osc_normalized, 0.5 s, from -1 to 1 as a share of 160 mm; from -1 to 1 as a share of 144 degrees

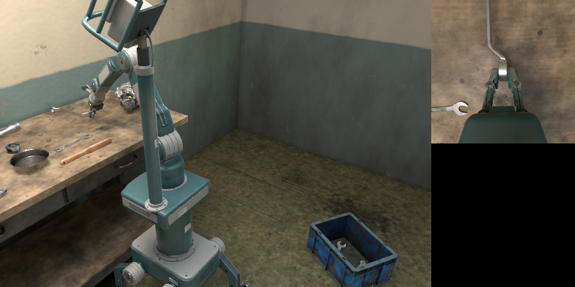R 606 -79 960, 52 0 -86, 1 -100 1, 14. Base. Camera -893 938 1748, 50 -71 -49, -81 -58 1

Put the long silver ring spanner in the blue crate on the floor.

[-0.001, -0.002, 0.723, 0.000, 0.019, 0.013, 1.00, 0.000, 0.000, 0.000]
